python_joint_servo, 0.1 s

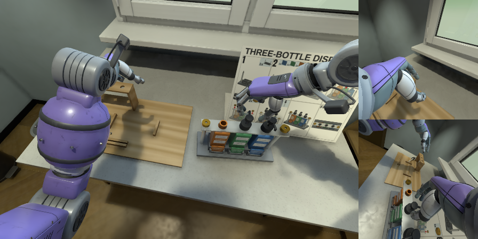R joints 126 68 -117 118 99 -39 -18, 439 -185 206, 0 -1 -100, 49 87 -1, 38, tips 15 20 124, 24 73 125, 6 73 125, -10 40 66. L joints 42 13 -11 127 1 -93 72, 538 157 244, 44 -44 -78, -71 -71 0, 27, tips 15 -18 124, 15 -76 126, 7 -44 74, -10 -40 66. Torso joints 455. Base. Head 3 54. Camera 148 4 571, 58 3 -81, 5 -100 0
right.servo_j([2.204, 1.184, -2.042, 2.054, 1.719, -0.684, -0.319])
right.gripper.move(0.038)
right.move_thumb(0.015, 0.020, 0.124)
right.move_index(0.024, 0.073, 0.125)
right.move_middle(0.006, 0.073, 0.125)
right.move_ring(-0.010, 0.040, 0.066)
left.servo_j([0.730, 0.219, -0.187, 2.213, 0.011, -1.626, 1.262])
left.gripper.move(0.027)
left.move_thumb(0.015, -0.018, 0.124)
left.move_index(0.015, -0.076, 0.126)
left.move_middle(0.007, -0.044, 0.074)
left.move_ring(-0.010, -0.040, 0.066)
torso.move(0.455)
base.move(0.000, 0.000, 0.000)
head.move(0.051, 0.948)

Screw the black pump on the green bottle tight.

right.servo_j([2.055, 1.126, -1.859, 1.888, 2.041, -0.889, -0.908])
right.move_ring(-0.010, 0.040, 0.065)
left.servo_j([0.733, 0.219, -0.186, 2.214, 0.012, -1.629, 1.262])
left.move_middle(0.007, -0.044, 0.073)
torso.move(0.454)
head.move(0.049, 0.946)
